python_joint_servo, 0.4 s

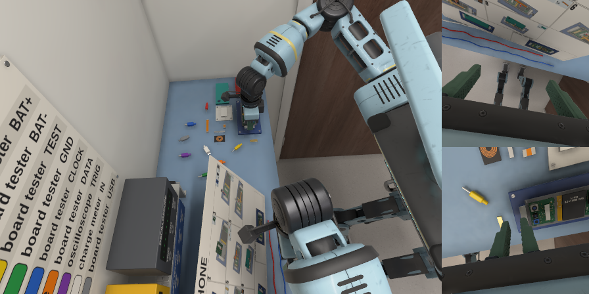R joints -7 126 29 109 112 -66 38, 481 -368 63, 0 -1 -100, -4 -100 1, 18. L joints 147 25 -88 99 -66 98 -103, 461 77 217, 0 0 -100, 0 -100 0, 110. Torso joints 327. Base. Camera 555 204 796, 5 -55 -83, -99 5 -9
right.servo_j([-0.130, 2.206, 0.503, 1.906, 1.947, -1.160, 0.669])
right.gripper.move(0.018)
left.servo_j([2.560, 0.435, -1.536, 1.735, -1.154, 1.712, -1.805])
left.gripper.move(0.110)
torso.move(0.327)
base.move(0.000, 0.000, 0.000)

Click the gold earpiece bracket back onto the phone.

right.servo_j([-0.202, 2.267, 0.509, 1.984, 1.902, -1.053, 0.799])
